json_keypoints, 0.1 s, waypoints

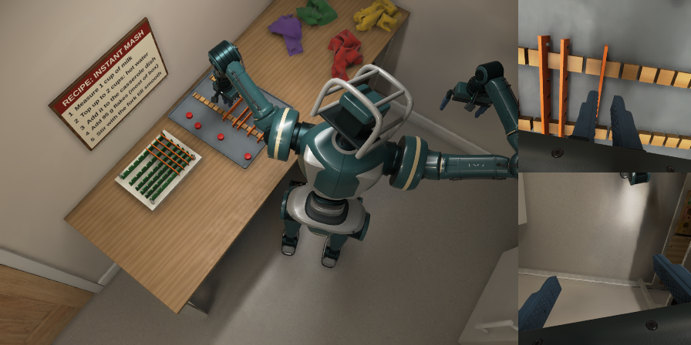R 313 -365 1161, 0 0 -100, 0 100 0, 110. L 300 524 888, 0 0 -100, 43 90 0, 17. Base. Camera -610 72 2379, 38 14 -91, 27 -96 -3
{"right": {"points": [313.0, -364.5, 1280.6, 313.1, -429.6, 1160.7, 313.1, -299.6, 1160.6]}, "left": {"points": [301.0, 523.5, 1007.5, 308.3, 540.2, 887.5, 292.7, 507.0, 887.6]}, "base": [0.0, 0.0, 0.000]}

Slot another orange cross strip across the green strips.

{"right": {"points": [313.2, -364.5, 1280.8, 313.2, -429.4, 1160.8, 313.2, -299.4, 1160.8]}, "left": {"points": [316.6, 512.8, 991.5, 322.8, 530.0, 871.5, 309.5, 495.8, 871.6]}, "base": [0.1, -0.5, -0.001]}
